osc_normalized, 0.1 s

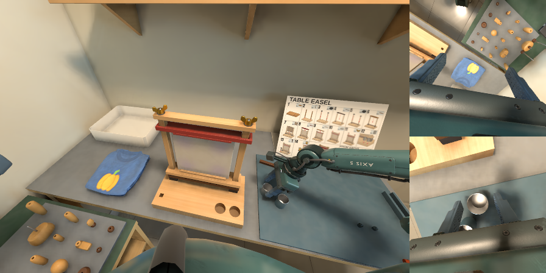R 391 -316 59, 13 32 -94, 93 -38 0, 57. L 290 300 440, 0 0 -100, 0 100 0, 110. Base. Camera 112 -14 606, 74 -13 -66, -17 -99 0

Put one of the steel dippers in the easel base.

[-0.004, 0.001, -0.008, 0.000, 0.000, 0.000, -0.04, 0.000, 0.000, 0.000, 0.000, 0.000, 0.000, -1.00, 0.000, 0.000, 0.000]
